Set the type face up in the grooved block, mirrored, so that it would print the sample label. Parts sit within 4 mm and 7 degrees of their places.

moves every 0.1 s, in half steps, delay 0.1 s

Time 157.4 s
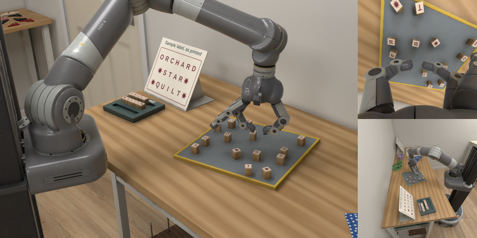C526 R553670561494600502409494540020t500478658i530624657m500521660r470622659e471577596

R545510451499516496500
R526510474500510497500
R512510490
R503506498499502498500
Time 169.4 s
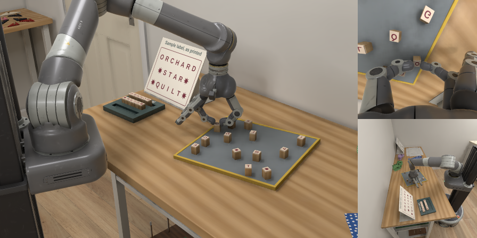C526 R521680604496600502405496530011t500481658i530616664m500516660r470615664e432578618

R499462498t500505497i500494504r500492505
R498452501r500492505
R490462510498494501500r500492505
R478476520498486501500i500497502r500492505
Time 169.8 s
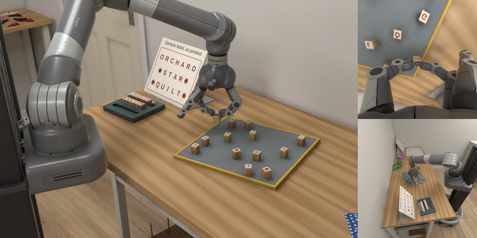C526 R520671605496600501404496528011t500480658i530608670m500515660r470605671e429573615

R456484541500474503500i500495503r500493504
R434488558501462504500
R422492572499454506500
R418498576499450506500
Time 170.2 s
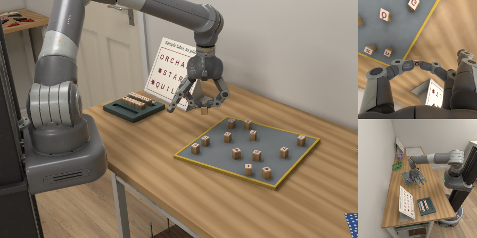C526 R509669615494600500400494506011t500480658i530604673m500515660r470598675e421569613

R416500580501448507500i500498501m500492496r500499500
R414500579499448508500
R414500579498448507500
R416500577498450504500i500498501r500497501
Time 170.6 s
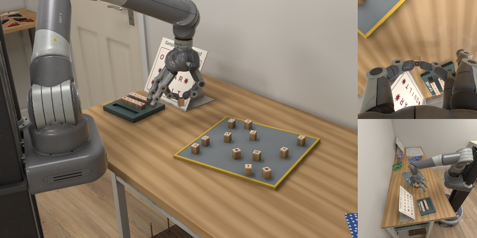C526 R488669635490599495408489462011t500480658i530602673m500516660r470597675e407565609

R419500575498452504500
R425500570498456507500
R441506555499466506500
R459512538500476503500
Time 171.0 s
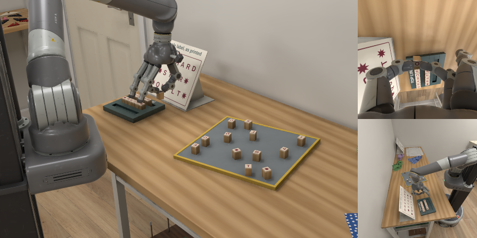C526 R471669650489599490426485434011t500480658i530601674m500516660r470595676e401565609

R477516519498488501500i500498501
R492516509500494500500
R498510501501498502500
hold
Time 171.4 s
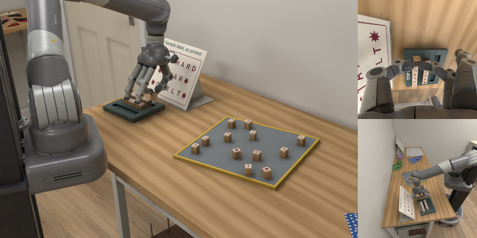C526 R468672653489599488431484430011t500480658i530599675m500516660r470595676e400567610

hold
R500500500
R498502501
R495514509495500504500
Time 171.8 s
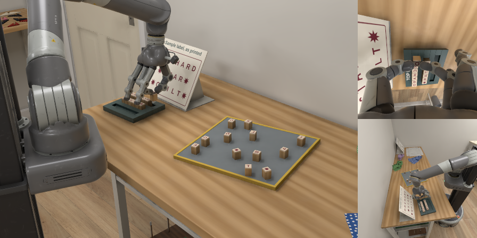C526 R468672653489599489431484430011t500480658i530599675m500516660r470595676e400567610

R488526517491500507500
R490528513
R495520504
R498510501
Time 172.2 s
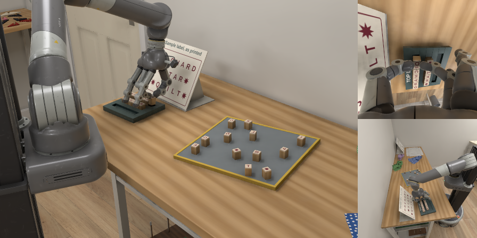C526 R466677656486598484431479431011t500480658i530599675m500516660r470594676e402572614

R502506503
R502504503
R501502502503500498500
R499504498509500493500
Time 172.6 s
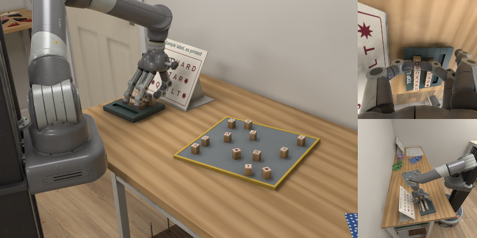C526 R467679656486598485431480430011t500481658i530599675m500515660r470594676e402572614

R495506494516500488500
R495508494511500488500
R498510497
hold
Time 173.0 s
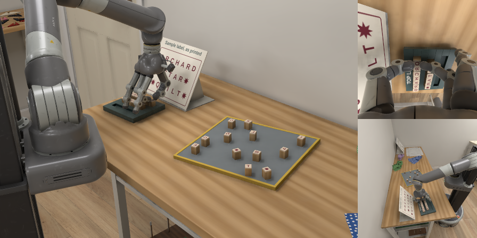C526 R466680655493599493430490429011t500481657i530599675m500516661r470594676e396570611

hold
hold
Rt500502499m500495498
Rt500500501m500499500
Rt500498500m500502500
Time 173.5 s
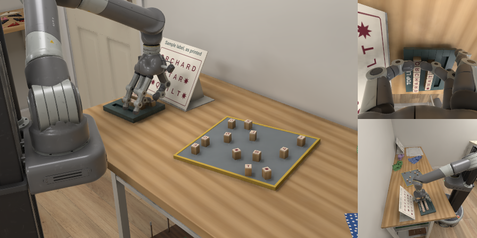C526 R466680655493599492430490429011t500481657i530599675m500516661r470594676e396570611

Rt500497500m500503500
Rt500496500m500504500
Ri500508495m500504500r500510495
Ri500515491r500517491
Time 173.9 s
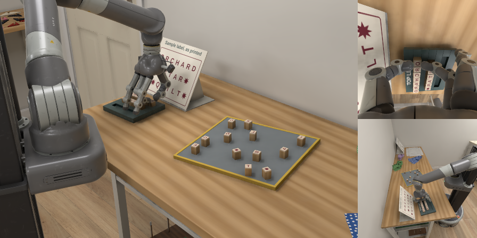C526 R466681655493599492430490429017t500478658i530599675m500519661r470595676e396570612

Ri500520487r500517490
R500492500m500500499r500516489
R500480500i500510492r500514489
R499470498i500506494
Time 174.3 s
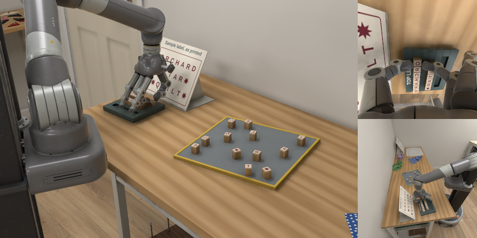C526 R466679656493599492430490429020t500477657i530619662m500521660r470615664e396569611

R500462497r500507495
R503464495500494500500i500503497
R512478486500484500500
R524488466500466500500
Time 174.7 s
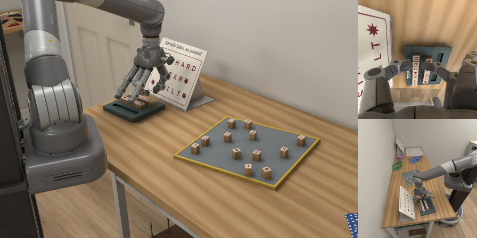C526 R466672655493600493431490428020t500477658i530620661m500520660r470625657e396566608

R540492445500444500500
R551492426500428500500i500505496
R557492418502418499500
R558492415502414499500i500503497
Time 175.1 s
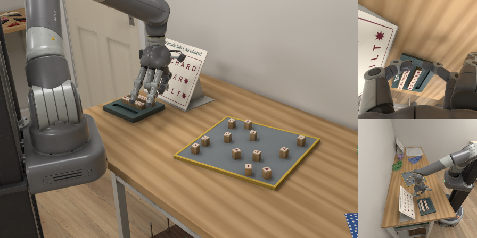C526 R476670641497600491473491404020t500477658i530623658m500520660r470625657e405554598

R560492411500412500500
R561496413500412500500
R561498413500414500500
R559498414500414500500
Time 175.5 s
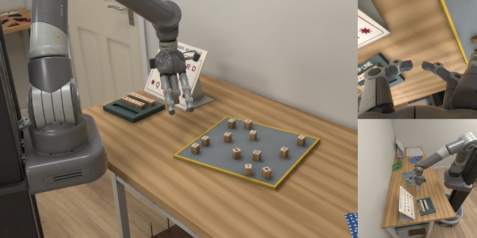C526 R488669624503600492532492406020t500477658i530625657m500520660r470625657e414546588

R558500415500416500500
R556500417500418500500
R552498425500424500500
R551498429500428500500
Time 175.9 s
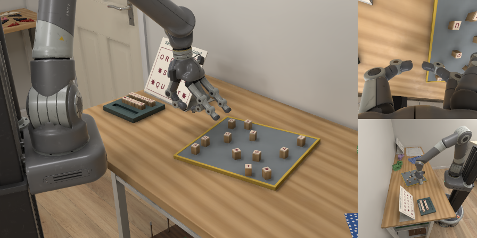C526 R502669603506600497587493451020t500477658i530625657m500520660r470624657e428539571

R549500430500430500500
R547500431500432500500
R546500433500434500500
R546500435498434501500
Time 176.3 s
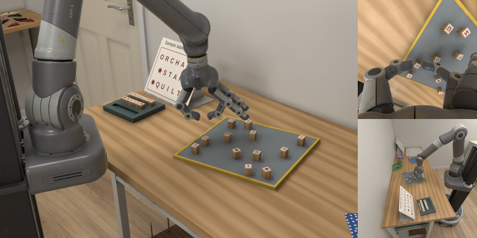C526 R512669590507600500600493497020t500477658i530625657m500520660r470624657e434538565

R546500435498434501500
R547500434500436500500
R549498433500434500500
R549498433500432500500e538510487
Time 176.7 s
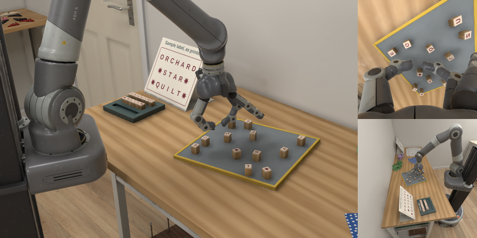C526 R523669573505600504585494552020t500477658i530625657m500520660r470624657e444539559

R547500431500432500500
R547500431497430500500
R549502430497430500500
R552504430500428500500
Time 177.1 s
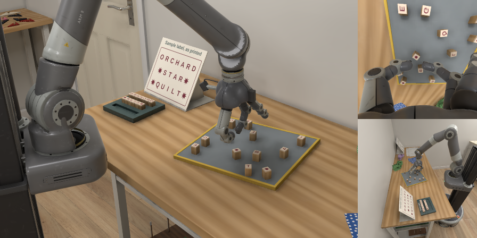C526 R532669560503600505552494585020t500477658i530625657m500520660r470624657e451541556

R552504428500426500500
R552506425499426498500
R551508429499430498500
R540510445499444498500
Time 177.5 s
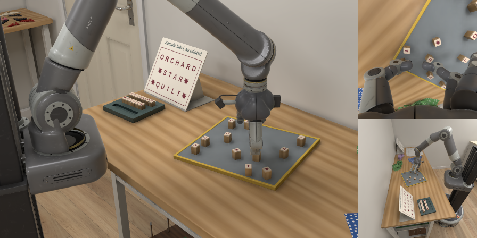C526 R545670541499600505491495599020t500477658i530625657m500520660r470624657e466546547

R527510463499462498500
R513508482499480498500
R507508492499492498500
R502504499
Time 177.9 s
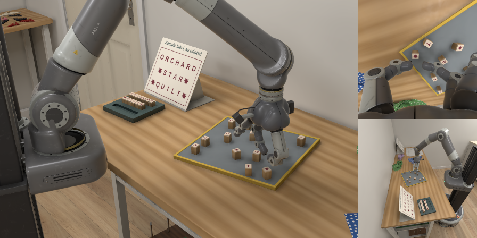C526 R550672534498600504467495594020t500477658i530625657m500520660r470624657e470549545

R500500500500500500500
hold
hold
R496520498
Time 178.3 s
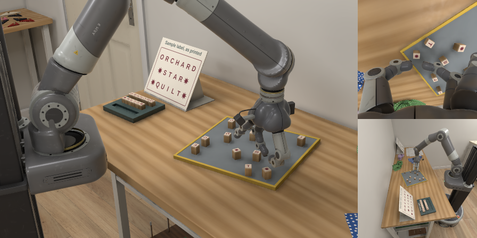C526 R550673534499600504466496594020t500477658i530625657m500520660r470624657e470549545

R493538498e515510509
R496536498
R497524500
R497514500
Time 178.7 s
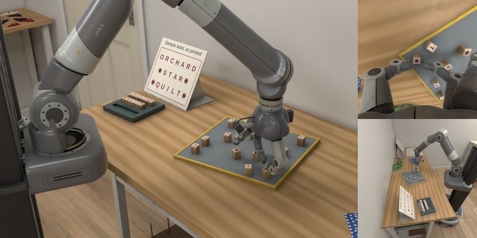C526 R550679534498600504466496594020t500477658i530625657m500520660r470624657e473551546

R500508500t500504500m500496500
R500502500t500505500m500495500
hold
Rt500504500m500495500
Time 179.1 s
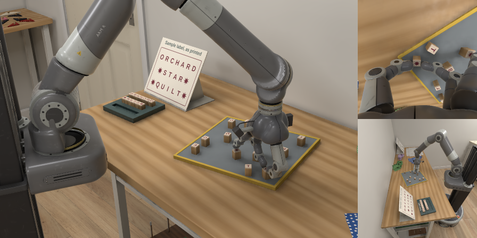C526 R549681534499600504466496594013t500480658i530625657m500517660r470624657e473551546

Rt500498500m500499500
Rt500500499i500498502m500497498
Rt500502498i500493506m500494497r500496503
Rt500505497i500493506m500492496r500492507
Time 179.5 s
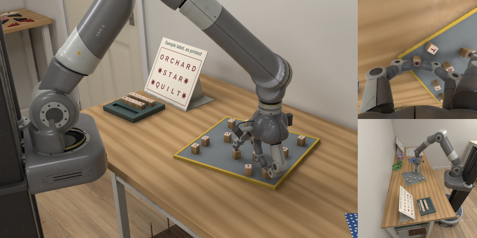C526 R549681534499600504466496594012t500480658i530623659m500515660r470623658e473551546

Rt500505498i500492506
R500490500i500492506r500492506
R500478500i500492506r500492506
R500462500i500492505r500492506
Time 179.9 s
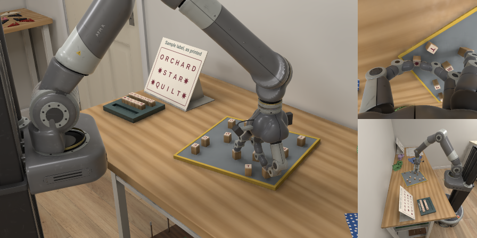C526 R549678534499600504466496594012t500480658i530613666m500515660r470613666e472550545

R498454501i500492505r500492505
R489464512500494500500t500506497i500492505m500493497r500495503
R476482527501488502500i500492505
R455490549501478502500i500492504r500496502
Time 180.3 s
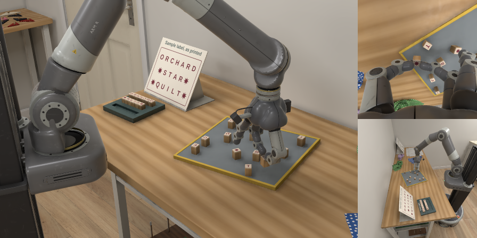C526 R547671537498600505462495592011t500480658i530603672m500515660r470606671e467547545

R434490571501466502500
R419490588501458502500i500496502r500495503
R413492593501456502500i500496502r500495502
R411494594502456503500
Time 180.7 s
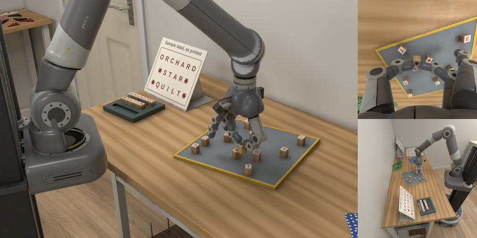C526 R530669555497600505436494576011t500481658i530597676m500515660r470601674e454540547

R410496595502456503500
R411498597502456503500i500499500r500496502
R411500597501456504500
R411500597501454504500
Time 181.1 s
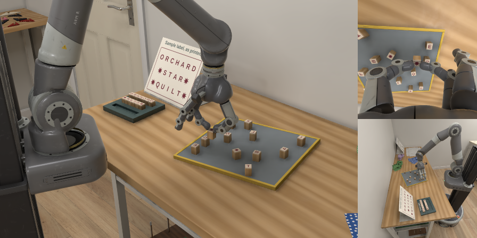C526 R512668574494600504416493554011t500481658i530594677m500515660r470597675e445537548

R411500597501454504500
R410500595502456506500
R411500597502456506500
R411500597502456503500
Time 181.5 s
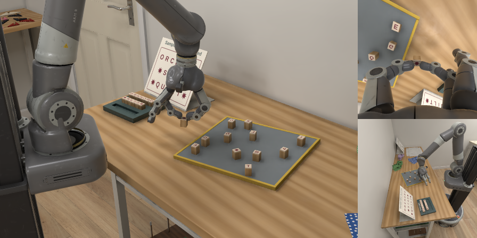C526 R492668595490600502403490522011t500481658i530594676m500515660r470595676e438535551

R411500597502456503500e485504530
R410500595501456504500
R411500597501454504500
R411500597501454504500
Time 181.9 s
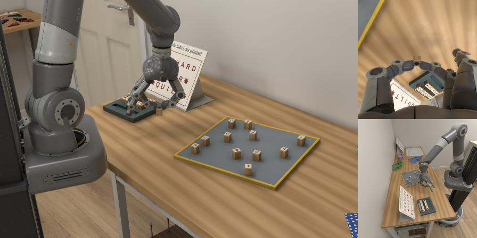C526 R470669620488599497402488482011t500481658i530594676m500515660r470595677e435536559

R411500597500456503500
R411500597500456503500
R411502597501456504500
R414506592501458504500
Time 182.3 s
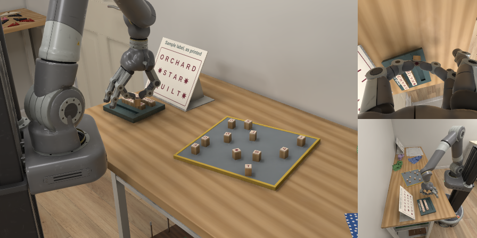C526 R450669642488599492415486450011t500481658i530594676m500515660r470595677e437541571

R423508582500462503500
R439508564501470502500
R457510545501478502500e493518539
R477510526501488502500
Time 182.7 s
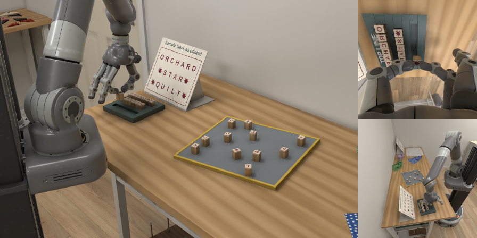C526 R437670655489599489428484432011t500481658i530594676m500515660r470595677e438545581

R490510510
R498506501
hold
hold
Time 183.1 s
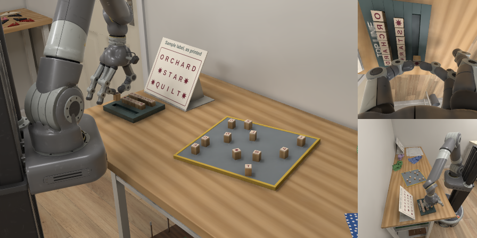C526 R435672658489599489430484430011t500481658i530594676m500515660r470595677e437547585

R493514511497500502500
R487526518494500505500
R488528514
R495520504
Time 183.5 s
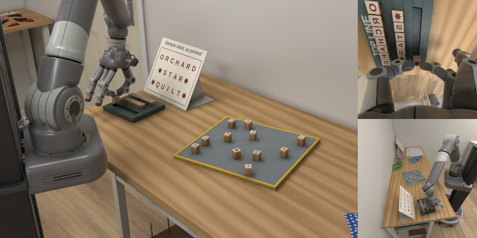C526 R433677661486598486431480431011t500481658i530594676m500515660r470595677e439551590

R500510500
R502506503501500502500
R502502503
R503500500503500498500
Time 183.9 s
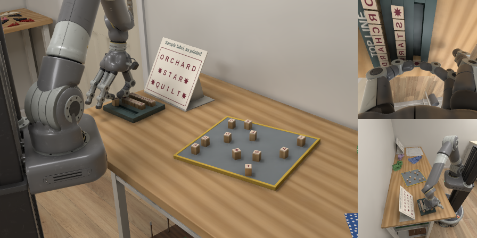C526 R433678661486598486431480430011t500481658i530594676m500515660r470595677e440552591

R499504498508500491500
R493506498514500486500
R491508495517500483500
R493508495516500485500
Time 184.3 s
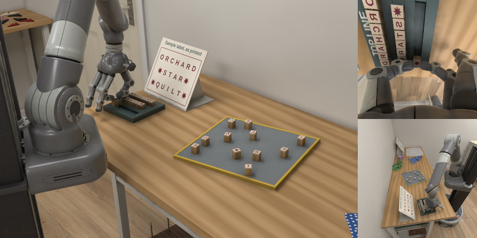C526 R432680661495600495430493429011t500481658i530594676m500515660r470595677e435548587

R495506497
hold
R500500500500500500500
hold
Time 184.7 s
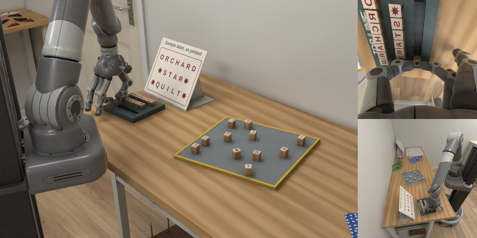C526 R432680660499600499430498429011t500481658i530594676m500515661r470595677e433547586

Rt500504498m500494497
Rt500501499m500498499
Rt500499500m500501500
Rt500498500m500502500
Rt500496500m500504500
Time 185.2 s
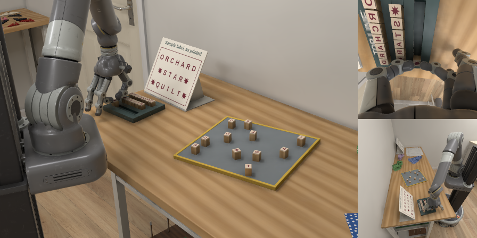C526 R432680660499600499430498429012t500481658i530594676m500516660r470595677e433547586

Ri500513494m500505500r500512493
Rt500498500i500514493r500515492
Ri500512493
R500498500t500499500
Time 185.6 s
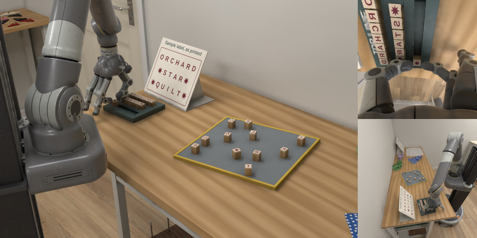C526 R432680660499600499430498429019t500478657i530607670m500521661r470608670e433547586

R500488500
R500476500i500505497r500505497
R500464500i500510493r500510493
R500460497500502500500i500511492r500511492
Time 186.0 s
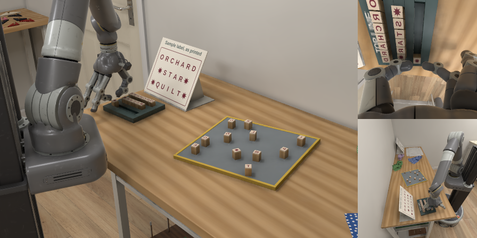C526 R432675660499600499430498429020t500477657i530613666m500521661r470614666e432545583

R508472491500510500500i500510492r500509493
R516486482500522500500i500507495r500506495
R531494465500544500500
R542494451500566500500i500502498r500502498
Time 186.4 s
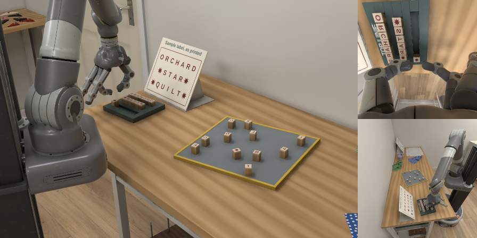C526 R435671656499600500417499444020t500477657i530624658m500521661r470623658e431542578

R551492439498580501500
R556492435498584501500
R557494434498586501500r500503497
R559494433500588500500
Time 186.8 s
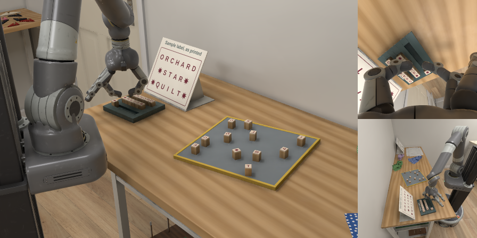C526 R447670642498600501400498505020t500477657i530624657m500521661r470622660e430538568

R557496434500588500500
R557496434498586501500
R558498435498586501500
R557500434500586500500
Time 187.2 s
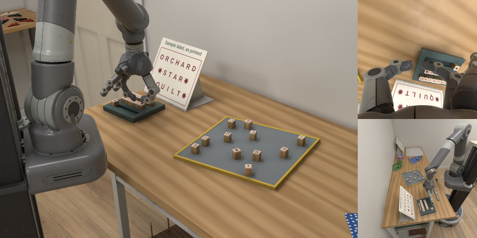C526 R459669629498600502420497561020t500477657i530624657m500521661r470622659e428536561

R556500432499586498500
R557500434497586500500
R558500435498586501500
R557500434500586500500
